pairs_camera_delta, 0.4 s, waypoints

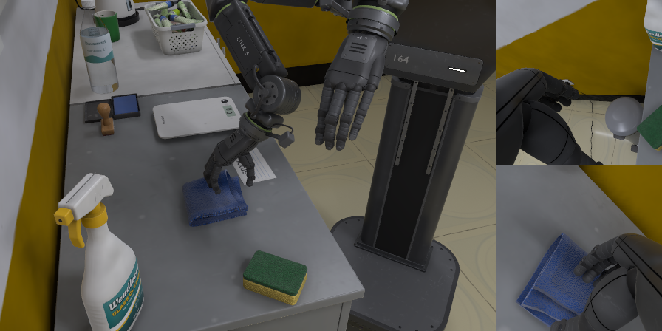R -30 38 909, 4 80 60, -97 18 -17, 52, tips 12 6 105, 17 71 105, 4 72 105, -11 72 102, -23 74 92. L 121 -60 621, 0 81 59, 49 -52 70, 81, tips 13 10 103, 18 -89 104, 3 -90 105, -11 -90 102, -24 -88 86. Camera 622, 0 -81 -59

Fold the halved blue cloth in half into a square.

R: position x=-13 y=+30 z=-6 rotation rx=-1.9 ry=-4.2 rz=+5.8 grip=+4 thumb thumb_x=+0 thumb_y=-2 thumb_z=+0 index index_x=+0 index_y=+3 index_z=+0 middle middle_x=+0 middle_y=+3 middle_z=+0 ring ring_x=+0 ring_y=+3 ring_z=+0 little little_x=+0 little_y=+1 little_z=+0 | L: position x=+0 y=+0 z=+0 rotation rx=+0.0 ry=+0.0 rz=+0.1
